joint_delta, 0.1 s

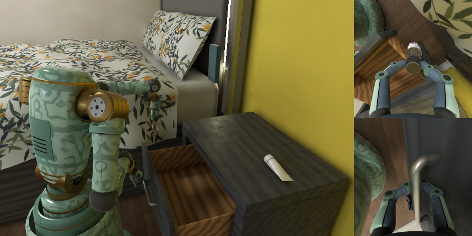R joints -11 8 -24 115 -29 -84 73, 257 -149 447, 24 -35 -90, 64 -65 42, 0, tips 0 1 93, 0 5 96. L joints 87 -3 -72 50 64 -92 -127, 527 -43 642, -1 0 -100, 100 7 -1, 16, tips 0 14 95, 0 -13 95. Torso joints 131. Camera -406 -654 1180, 80 42 -44, 46 -89 0

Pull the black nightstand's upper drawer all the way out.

R467478456522467475518500t500522479i500465460 L501500500500500500500485t500472482i500538465
